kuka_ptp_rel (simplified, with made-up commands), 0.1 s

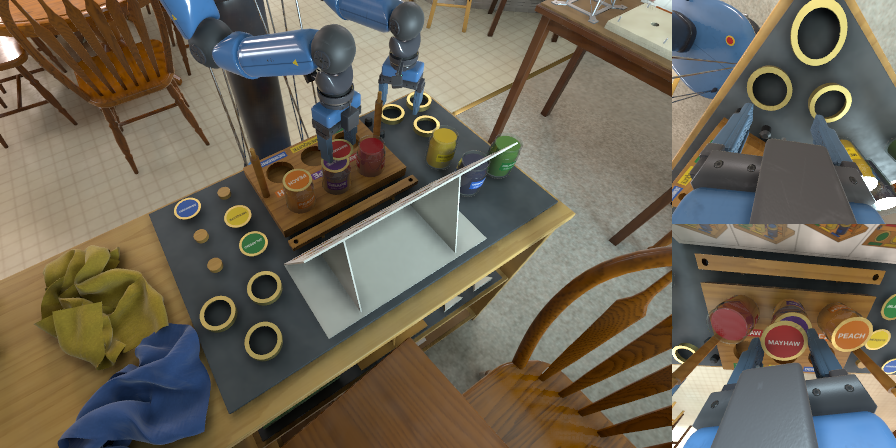R joints -26 15 96 0 -110 11, 479 -23 155, 1 0 -100, 26 -97 0, 64. L joints 3 -11 112 -2 -99 118, 367 241 76, 2 4 -100, 85 53 3, 84. Torso joints 777. Base. Camera 974 -312 723, -48 26 -84, 53 85 -4

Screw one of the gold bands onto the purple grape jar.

R: PTP_REL {A1 -2.39, A2 1.65, A3 -3.25, A4 -0.01, A5 1.59, A6 2.38}
R: GRIP(60.6)
L: PTP_REL {A1 1.05, A2 -0.86, A3 -0.38, A4 0.52, A5 0.61, A6 -0.22}
